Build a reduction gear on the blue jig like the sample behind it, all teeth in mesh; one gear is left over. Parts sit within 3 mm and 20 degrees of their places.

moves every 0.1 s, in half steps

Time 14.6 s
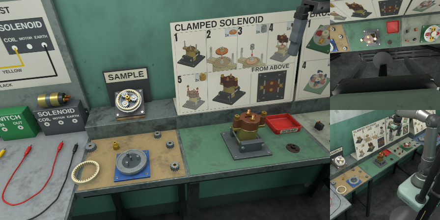C534 R583542359500600500600500510110e572460272

R500500500500500500460
R487504502500500500460
R465510505500500500460
R438520506500500500460
R418526509500500500469
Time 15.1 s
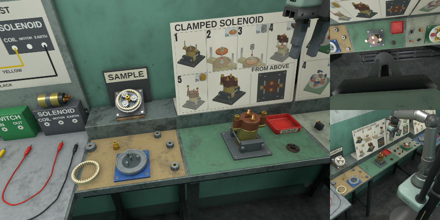C534 R573545360500600500600500510028e571460273

R404530510
R400530511
R397530511
R397532511
R397532511
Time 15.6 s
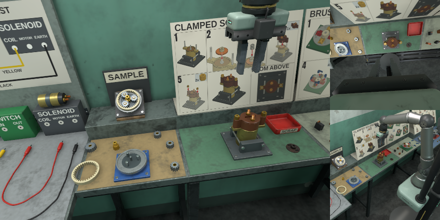C534 R545554363501600499600499510028e565462280

R398530512
R400532511
R398532510
R397532511
R398532512
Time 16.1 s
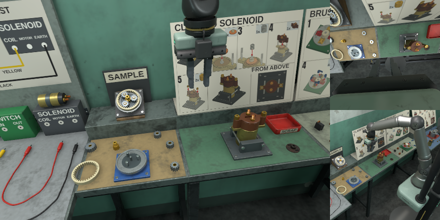C534 R516562366501600500600499510028e555467291

R398532512
R398530510
R398532510
R397534511
R398536512
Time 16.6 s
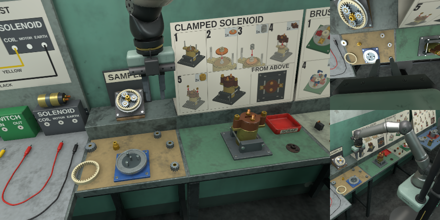C534 R487572369501600499600499510028e540477302

R400536511
R403540511
R404546510
R410556510
R418566509
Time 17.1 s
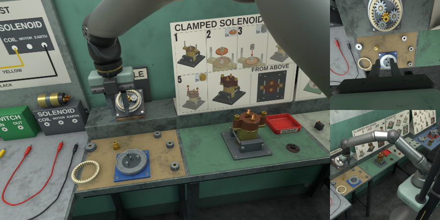C534 R461585371501600499600499510028e523494311

R435576509
R455584506
R475578503
R490566502
R499548501
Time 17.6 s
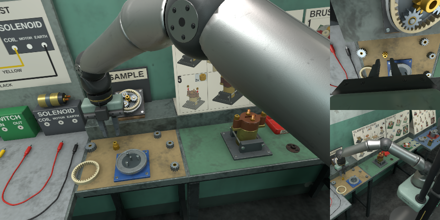C534 R452605372501600500600499510028e513511316

R501534501
R501520501
hold
R500500500
hold
hold
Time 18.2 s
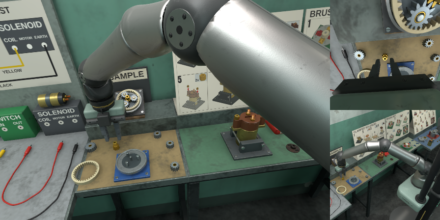C534 R452609373500600500600500510028e512513316

R500510500
R499524501
R500530503
R500526500
R500516500
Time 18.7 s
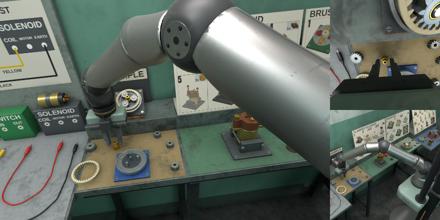C534 R452614373500600500600500510028e511516317

R500506500
hold
R500500500
R500500500500500500472
hold
R500500500
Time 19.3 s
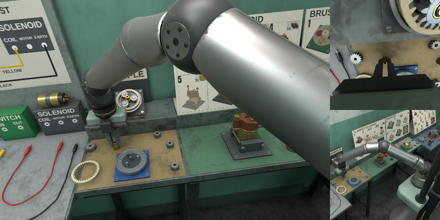C534 R452615373500600500600500510012e511516317

hold
hold
R501488499
R504468496
R517450480500504500500
R535446456500510500500
